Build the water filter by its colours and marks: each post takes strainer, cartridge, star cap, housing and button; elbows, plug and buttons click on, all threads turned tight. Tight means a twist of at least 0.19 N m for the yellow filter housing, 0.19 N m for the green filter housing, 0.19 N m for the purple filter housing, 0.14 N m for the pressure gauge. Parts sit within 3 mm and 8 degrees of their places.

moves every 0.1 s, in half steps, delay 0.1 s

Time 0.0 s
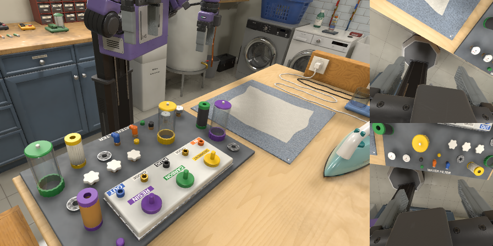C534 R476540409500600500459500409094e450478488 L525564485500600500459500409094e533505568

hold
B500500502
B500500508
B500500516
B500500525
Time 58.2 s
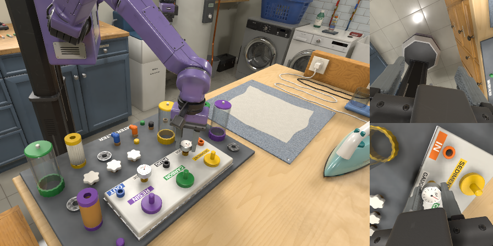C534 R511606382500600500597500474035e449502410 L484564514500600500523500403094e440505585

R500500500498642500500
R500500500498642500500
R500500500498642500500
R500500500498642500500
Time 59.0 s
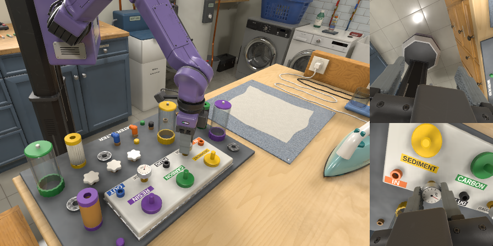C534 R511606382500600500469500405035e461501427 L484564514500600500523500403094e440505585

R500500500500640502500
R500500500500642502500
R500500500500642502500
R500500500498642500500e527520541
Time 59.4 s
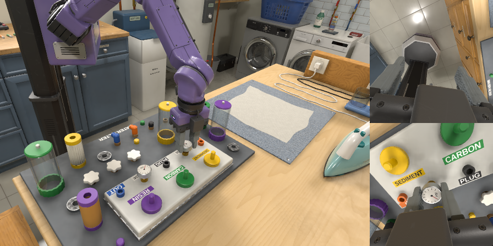C534 R511607382500600500410500457035e465504433 L484564514500600500523500403094e440505585

R500500500498642502500
R500500500498642502500
R500500500498642502500
R500500500500642502500
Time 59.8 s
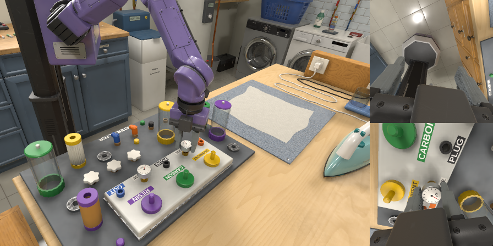C534 R511607382500600500407500537035e469507439 L484564514500600500523500403094e440505585

R500500500500642502500e518522528
R500500500500642502500
R500500500500638502500
R500500500500618502500
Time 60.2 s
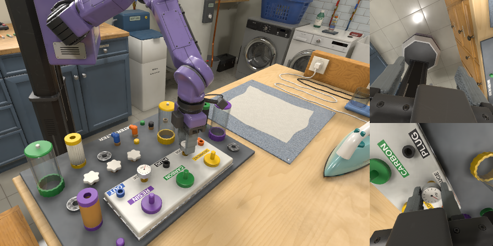C534 R511607382500600500463500593035e472510443 L484564514500600500523500403094e440505585

R500498500500594500500
R500498500500558500500
hold
hold
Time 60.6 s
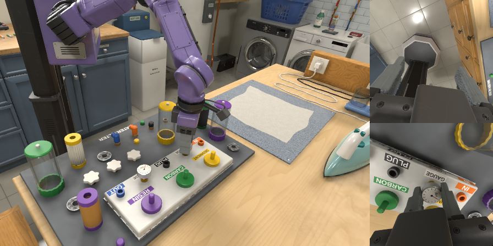C534 R511607382500600500521500598035e473512445 L484564514500600500523500403094e440505585

hold
hold
R500498500500500500510
hold
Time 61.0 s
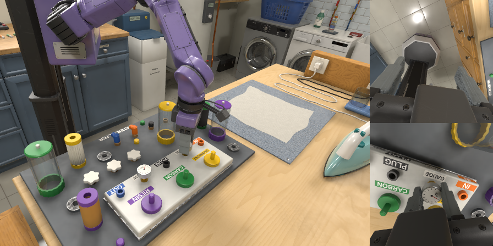C534 R511607382500600500525500597035e473512445 L484564514500600500523500403094e440505585

hold
hold
R500502502500496500500
R500502502500476500500e500502502
R500502500500448500500
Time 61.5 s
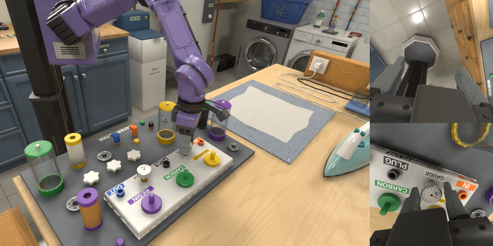C534 R511607382500600500523500597045e473512445 L484564514500600500523500403094e440505585

R498500500500412500500
R498500500500386500500e492488485
R500498500500368500500
R500500500500362500500
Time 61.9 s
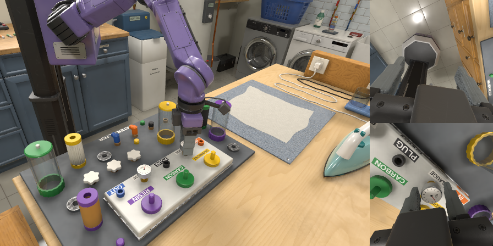C534 R511607382500600500474500597045e472511444 L484564514500600500523500403094e440505585

R500500500500358500500e487484477
R500500500500358500500
R500498502500358500500
R500498500500358500500
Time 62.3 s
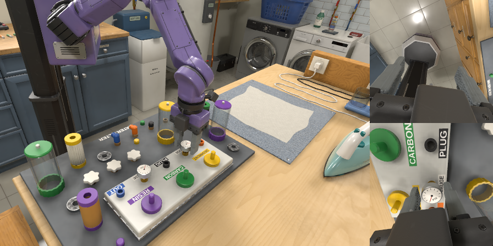C534 R511607382500600500412500548045e470508441 L484564514500600500523500403094e440505585

R500498500500358500500
R498500500500358502500e480486470
R500500500500358502500
R500500500500358500500
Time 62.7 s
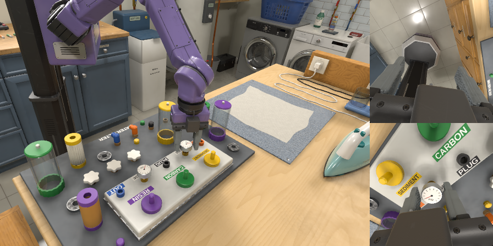C534 R511607382500600500405500469045e467505435 L484564514500600500523500403094e440505585

R500498500500358500500
R498500502500358500500
R498500500500358500500e475488461
R500500502500358500500
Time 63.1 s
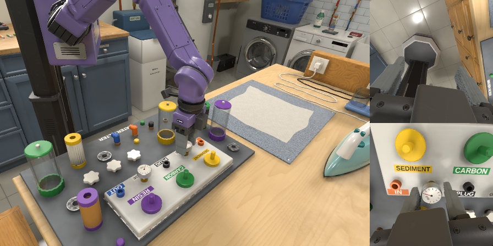C534 R511607382500600500458500409045e462502429 L484564514500600500523500403094e439505585

R502498500500360500500
R502500500500360500500
R500500500500358500500
R498500500500358500500
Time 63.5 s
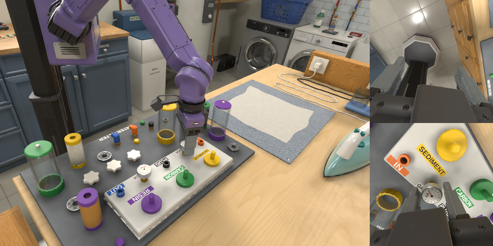C534 R511607382500600500537500407045e458501422 L484564514500600500523500403094e440505585

R498498500500358500500
R500498500500360500500
R500500500500360500500
R502500500500362500500
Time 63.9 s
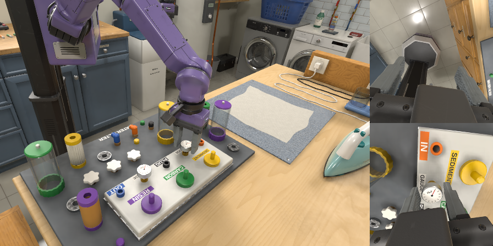C534 R511607382500600500593500463045e451501413 L484564514500600500523500403094e440505585

R500500502500380500500
R500500500500406500500
R500500500500442500500
R500500500500472500484
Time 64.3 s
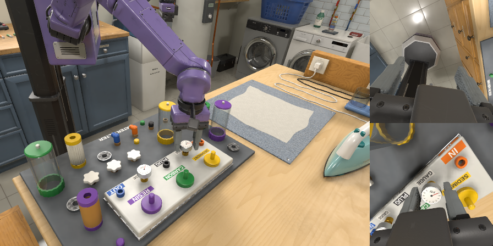C534 R511607382500600500596500528045e446504405 L484564514500600500523500403094e440505585

hold
hold
hold
R500500502500506500500
R500500502500526500492
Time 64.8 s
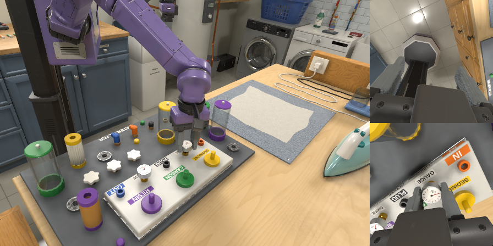C534 R511607381500600500594500535034e445505404 L484564514500600500523500403094e440505585

R500500502500552500500
R500500502500588500500
R500500502500614500500
R500500502500632500500
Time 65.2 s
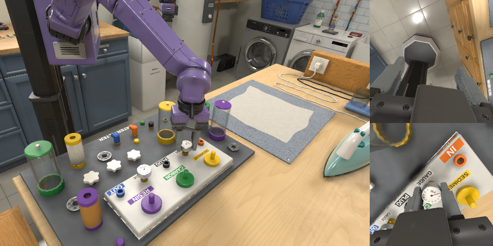C534 R511607381500600500599500511034e447503407 L484564514500600500523500403094e440505585

R500500502500638500500
R500500502500642500500
R500500502500642500500
R500500502500642500500
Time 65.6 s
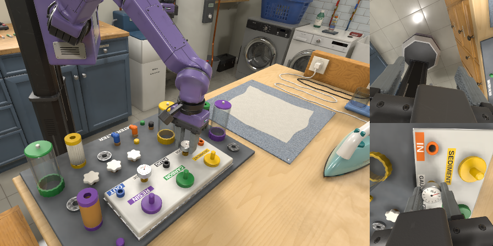C534 R511607381500600500579500438034e453501415 L484564514500600500523500403094e440505585

R500500502500642500500
R500500502500642500500
R500500500500640500500
R502500500500640500500e535512552
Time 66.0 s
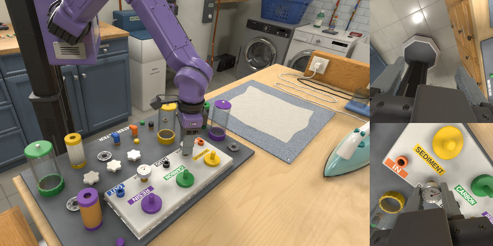C534 R511607382500600500509500400034e458501423 L484564514500600500523500403094e440505585

R502500500500640500500
R502500500500642500500
R502500500500642500500
R502500500500642500500
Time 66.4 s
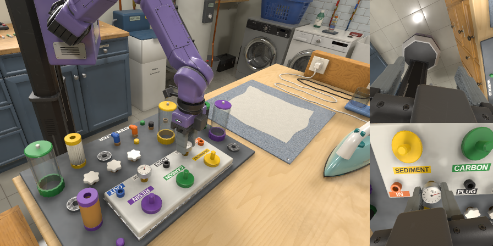C534 R511607382500600500434500425034e464503431 L484564514500600500523500403094e440505585

R500500500500642500500
R500500500500642500500
R500500500500642500500
R500500500500642500500e522522531
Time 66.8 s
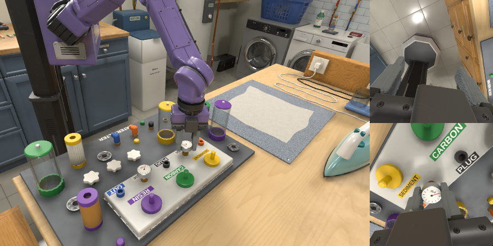C534 R511607382500600500400500497034e468505437 L484564514500600500523500403094e440505585

R500500500500642500500
R500500500500640500500
R500500500500640502500
R500500500500630500500
